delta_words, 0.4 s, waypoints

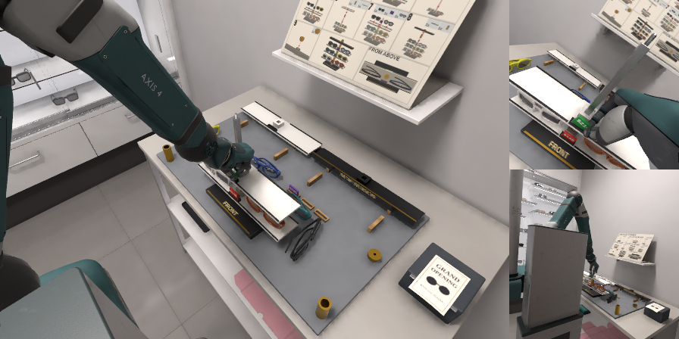R -67 539 512, -14 98 11, 76 3 65, 0, tips 15 40 124, 16 56 126, 6 45 64. Base. Camera 712, -2 71 70, 100 3 0

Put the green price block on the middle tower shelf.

R left 2 up 14 near 2 tipaway 0 open 3t500496500i499505499m500500501
